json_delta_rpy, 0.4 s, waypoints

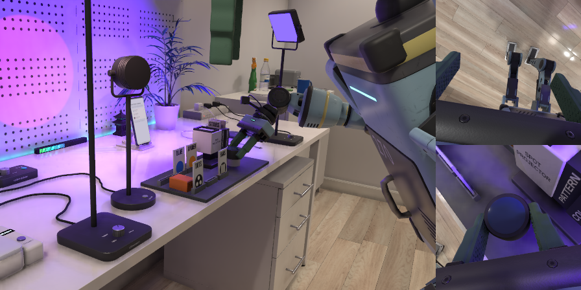R 395 -495 60, 56 43 -71, 60 -80 -1, 48. L 377 221 369, 0 0 -100, 0 -100 0, 110. Base. Camera 341 666 380, 9 -96 -25, -99 -10 5

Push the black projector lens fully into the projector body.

{"right": {"position": {"x": -1.8, "y": -16.8, "z": 29.1}, "rotation": {"roll": 7.0, "pitch": 10.6, "yaw": -11.7}, "grip": 0.35}, "left": {"position": {"x": 0.0, "y": 0.1, "z": 0.0}}, "base": {"forward": -0.1, "left": -0.2, "turn_left": 0.0}}
